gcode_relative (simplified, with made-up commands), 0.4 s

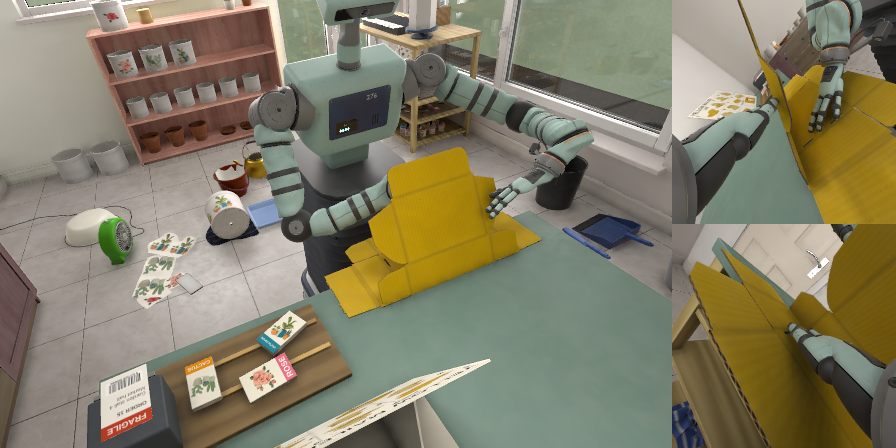R 437 75 744, 26 10 -96, 89 36 27, 27, tips 47 87 63, 23 122 79, 4 132 82. L 538 195 875, 2 -16 -99, -7 98 -16, 24, tips 46 -88 61, 23 -121 81, 4 -129 86. Base. Camera 1093 -465 1467, -75 28 -60, 41 91 -9

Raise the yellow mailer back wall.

T1 G91 G1 X0.0 Y0.0 Z0.0 A0.0 B0.0 C0.0 S11.6
T1 M100 (index) 0.0 -1.2 1.3
T1 M100 (middle) -0.1 -2.6 3.3
T2 G91 G1 X-38.2 Y-8.2 Z-30.6 A4.9 B0.3 C-2.4 S25.9
T2 M100 (thumb) 0.9 1.5 1.4
